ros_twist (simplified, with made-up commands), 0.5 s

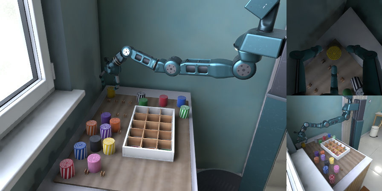R 757 219 97, 25 -6 -97, -67 -74 -13, 76, tips 0 -47 153, 40 23 153, -40 23 153. Base. Camera -206 1130 707, 55 -70 -46, -78 -63 3

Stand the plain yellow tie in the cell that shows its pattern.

twist: {linear: {x: 0.002, y: 0.001, z: -0.065}, angular: {x: 0.00, y: 0.00, z: -0.02}}
gripper: {position: 0.052}
thumb: {thumb_x: 0.000, thumb_y: 0.026, thumb_z: 0.000}
index: {index_x: -0.024, index_y: -0.013, index_z: 0.000}
middle: {middle_x: 0.024, middle_y: -0.013, middle_z: 0.000}
cmd_vel: {linear: {x: 0.000, y: 0.000}, angular: {z: 0.000}}
